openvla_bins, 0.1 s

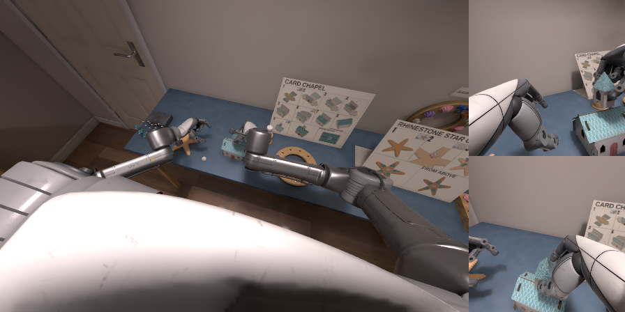R 15 -92 739, -44 28 85, 36 -82 45, 15, tips 15 29 134, 17 72 136, 7 49 68, -11 47 60. L -140 -115 782, 60 27 75, -27 95 -12, 38, tips 12 -13 134, 16 -88 135, 7 -47 80, -11 -43 72. Base. Head 18 61. Camera 764, 0 -48 -88

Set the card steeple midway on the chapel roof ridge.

127 129 132 128 128 128 0 128 128 128 128 128 128 128 128 128 128 128 128 128 128 128 128 128 128 95 128 128 128 128 128 128 128 128 128 128 128 128 128 128 128 128 128
